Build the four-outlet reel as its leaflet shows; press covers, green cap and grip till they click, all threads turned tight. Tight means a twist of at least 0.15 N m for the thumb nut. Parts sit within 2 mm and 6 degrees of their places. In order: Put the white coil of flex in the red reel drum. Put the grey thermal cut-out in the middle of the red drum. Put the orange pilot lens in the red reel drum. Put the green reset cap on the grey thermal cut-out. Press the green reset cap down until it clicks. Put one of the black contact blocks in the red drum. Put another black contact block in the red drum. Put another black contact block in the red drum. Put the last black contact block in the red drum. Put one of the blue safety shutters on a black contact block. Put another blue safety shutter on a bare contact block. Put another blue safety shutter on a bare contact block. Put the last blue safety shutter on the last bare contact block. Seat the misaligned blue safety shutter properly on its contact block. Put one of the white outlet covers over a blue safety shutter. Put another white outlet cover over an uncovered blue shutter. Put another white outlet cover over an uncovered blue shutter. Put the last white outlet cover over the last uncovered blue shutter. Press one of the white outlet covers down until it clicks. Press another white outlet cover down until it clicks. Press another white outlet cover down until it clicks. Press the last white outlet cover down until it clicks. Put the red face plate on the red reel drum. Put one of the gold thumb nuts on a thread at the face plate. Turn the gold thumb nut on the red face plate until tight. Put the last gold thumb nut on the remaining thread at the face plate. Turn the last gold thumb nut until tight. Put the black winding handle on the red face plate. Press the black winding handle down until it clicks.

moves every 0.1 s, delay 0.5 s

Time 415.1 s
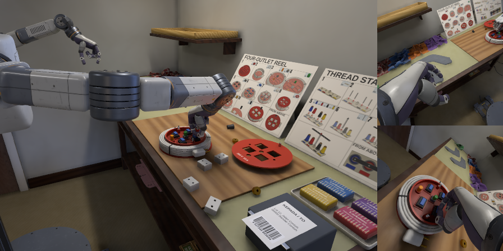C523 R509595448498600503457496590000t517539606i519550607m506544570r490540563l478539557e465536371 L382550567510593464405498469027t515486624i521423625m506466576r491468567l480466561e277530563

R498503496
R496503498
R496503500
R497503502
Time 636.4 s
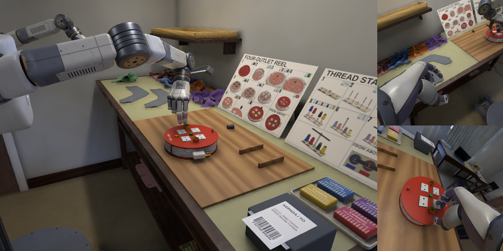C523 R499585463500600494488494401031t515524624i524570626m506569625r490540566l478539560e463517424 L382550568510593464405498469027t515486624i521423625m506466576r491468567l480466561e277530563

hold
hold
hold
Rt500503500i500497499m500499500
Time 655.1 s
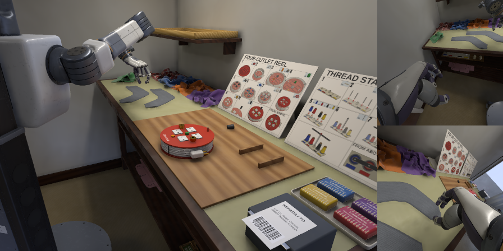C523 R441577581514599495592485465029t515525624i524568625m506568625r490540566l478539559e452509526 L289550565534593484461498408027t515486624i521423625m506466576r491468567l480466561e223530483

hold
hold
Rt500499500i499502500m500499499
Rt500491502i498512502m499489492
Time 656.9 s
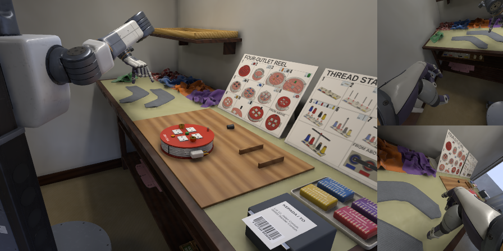C523 R442577581514599495593485465072t515488623i515606624m506544574r490540566l478539559e453509525 L289550565534593484461498408027t515486624i521423625m506466576r491468567l480466561e223530483

R537504466505481506500t500513500i500488500
R537503466505480506500t500512500i500487500e555517434
R537504466505480506500t500509500i500488500e555535426
R538503466505480506500t500504500e549547419
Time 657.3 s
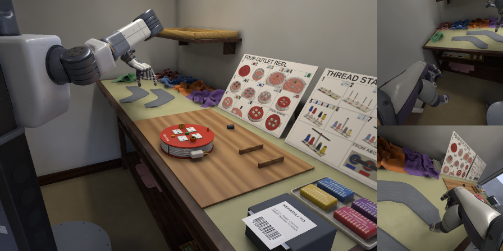C523 R451580573512599503598489481047t515506625i515591626m506544574r490540566l478539559e470506513 L289550565534593484461498408027t515486624i521423625m506466576r491468567l480466561e223530483

R539503466505481505500t501505499i501493499m500500499r500500499e538548414
R539503466505481505500t500502500i500496500m501500500r500501500
R539503466505481506500t501507498i501492498r500500499
R539503467503481507500t501516496i502483496m500500497r500500497l501501498
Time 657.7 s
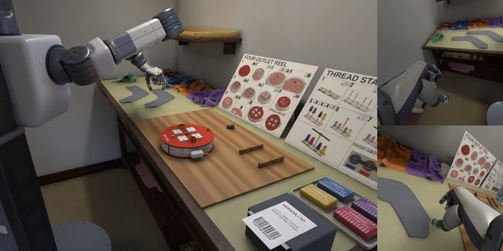C523 R465582560502599512600497507026t515519625i515576625m506544574r490540566l478539559e492512487 L289550565534593484461498408027t515486624i521423625m506466576r491468567l480466561e222530483

R539503468502481507500t500504499i500496499m499500500r500499500l501500500
R539504467502480507500t501510498i501491498m500500498r500500499l501500499
R539504467502480507500t499491503i498510503m500500502r500500502l500500502e483538443
R539504467502480507500m500500502l500500501e482532456
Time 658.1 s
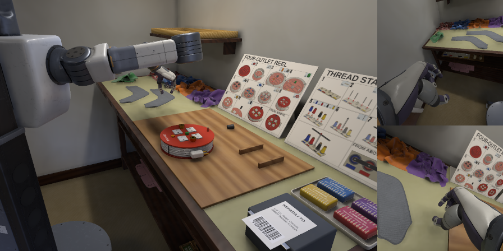C523 R479583547490598518594503533017t515524624i515569625m506544574r490540566l478539559e503530454 L289550565534593484461498408027t515486624i521423625m506466576r491468567l480466561e222530483

R539504468501480507500t499491502e484526468
R538503468501480508500e487518477
R538503469500480508500e492512488
R538504469499480507500i500501500e497505496
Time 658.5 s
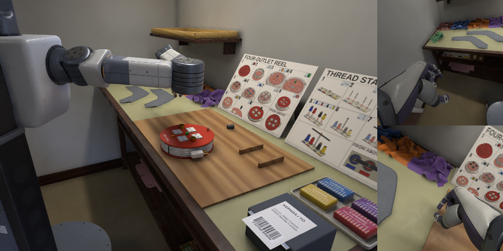C523 R494584534476596517582511556002t516535622i517558623m506544572r490540564l479539558e498545427 L289550565534593484461498408027t515486624i521423625m506466576r491468567l480466561e222530483

R538504469498480506500e502500504
R538504469497480506500e505497510
R537503470497480507500
R537503470497480507500
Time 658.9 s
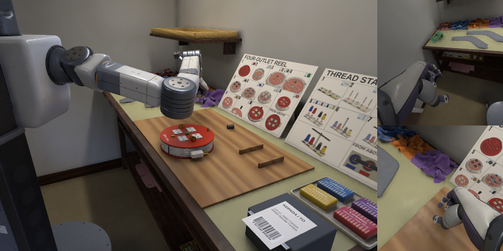C523 R508585521462592510563517575015t515526624i515567626m506544574r490540566l479539560e493553417 L289550565534593484461498408027t515486624i521423625m506466576r491468567l480466561e223530483

R538504469497480507500
R537504469497480507500
R537503469497481506500
R535502471496482505500
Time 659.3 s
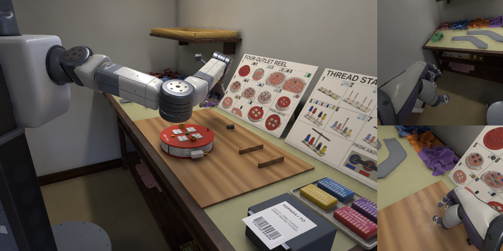C523 R523587509453588497540524589015t515525624i515568625m506544575r490540566l479539560e495553421 L289550565534593484461498408027t515486624i521423625m506466576r491468567l480466561e223530483

R530500475496485504500
R522499483497489502500
R512500491499494501500
hold
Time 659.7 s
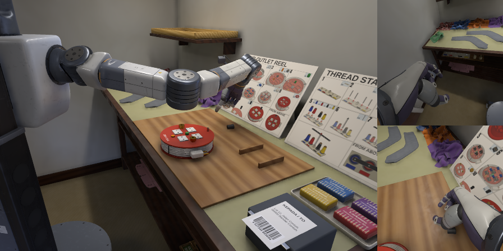C523 R536588496447583481512530595015t515525624i515568626m506544575r490540566l479539560e500543432 L289550565534593484461498408027t515486624i521423625m506466576r491468567l480466561e223530483

hold
R501500499
hold
hold
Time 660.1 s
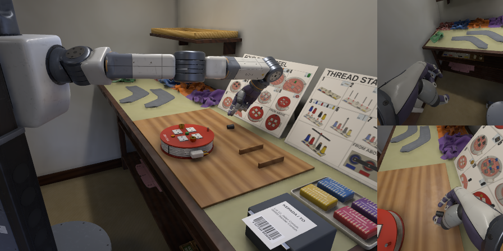C523 R547588487447579468493534594015t515525624i515568626m506544575r490540566l479539560e503533451 L289550565534593484461498408027t515486624i521423625m506466576r491468567l480466561e223530483

hold
hold
R500501500503498495500t500499500i500501500
R500502501506497490500
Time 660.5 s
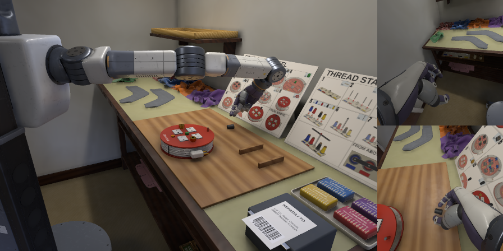C523 R547588486447579468492534594015t515525624i515568626m506544575r490540566l479539560e503533452 L289550565534593484461498408027t515486624i521423625m506466576r491468567l480466561e222530483

R500502501510496486500e495519452 Le501500500
R500501501510496485500
R501500501510496484500e492519462
R500500502510496485500
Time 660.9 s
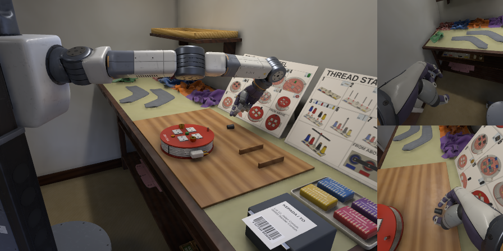C523 R548588487449580467492533594016t515525624i515568626m506544575r490540566l479539560e503534450 L289550565534593484461498408027t515486624i521423625m506466576r491468567l480466561e223530483

R500500501510496485500
R500500501511496485500
R500501501511496485500
R500502501511496486500
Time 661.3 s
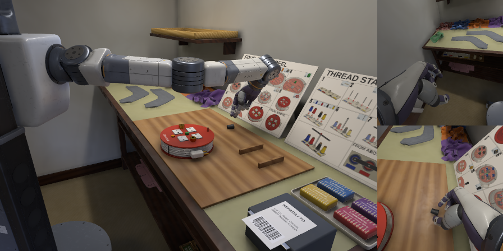C523 R548589487468592476492522597017t515525624i515569626m506544575r490540566l479539560e500541433 L289550565534593484461498408027t515486624i521423625m506466576r491468567l480466561e222530483

R501503502510496486500
R503503503510496486500
R503502503
R501501502503499496500
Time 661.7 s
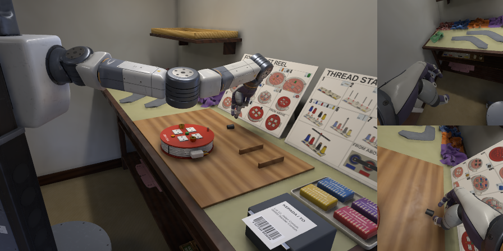C523 R549589488488599488490511599017t515525624i515569626m506544575r490540566l479539560e496547422 L289550565534593484461498408027t515486624i521423625m506466576r491468567l480466561e223531483

R500501501
hold
hold
hold
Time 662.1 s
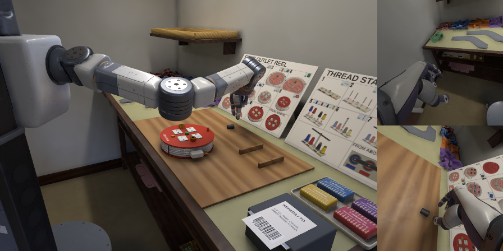C523 R551590490506600500486501599017t515525624i515569626m506544575r490540566l479539560e492552416 L289550565534593484461498408027t515486624i521423625m506466576r491468567l480466561e222531483

hold
R500499499497501507500t501501500
R499498498495502513500
R499497499493502517500t500501500
R498498499493502517500
R498498499493502517500
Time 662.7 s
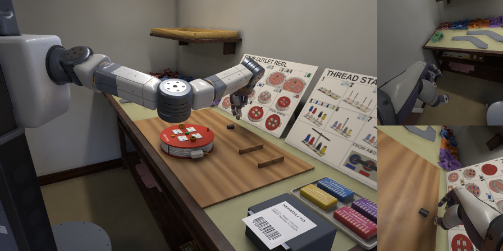C523 R551590490507600501486500599017t515525624i515569626m506544575r490540566l479539560e492552415 L289550565534593484461498408027t515486624i521423625m506466576r491468567l480466561e223531483

R498498498493503517500
R499498498492503517500
R499498498492503517500
R498498498492502517500
